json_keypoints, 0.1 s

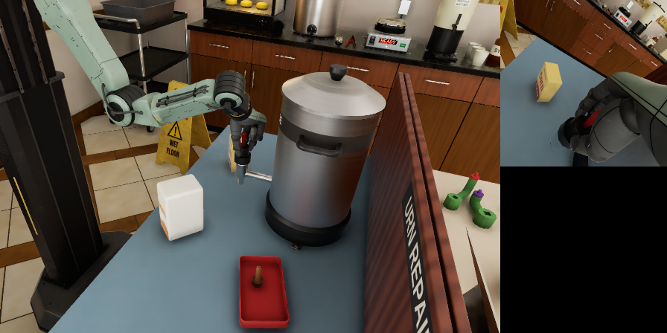R 624 88 200, -1 1 -100, 18 98 1, 28, tips 19 32 148, 31 80 150, 8 79 150, -14 52 68. Camera 902 -739 726, -24 79 -56, 94 34 7
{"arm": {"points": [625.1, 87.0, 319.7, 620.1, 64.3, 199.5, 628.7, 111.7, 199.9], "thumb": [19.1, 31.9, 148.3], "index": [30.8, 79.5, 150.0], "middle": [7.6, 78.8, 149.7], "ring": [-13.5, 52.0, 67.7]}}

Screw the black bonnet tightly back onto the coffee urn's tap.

{"arm": {"points": [624.4, 87.1, 316.6, 614.9, 73.7, 196.5, 633.8, 103.1, 196.8], "thumb": [19.0, 34.9, 147.3], "index": [30.3, 78.0, 149.5], "middle": [7.5, 77.3, 149.2], "ring": [-13.5, 52.1, 67.8]}}
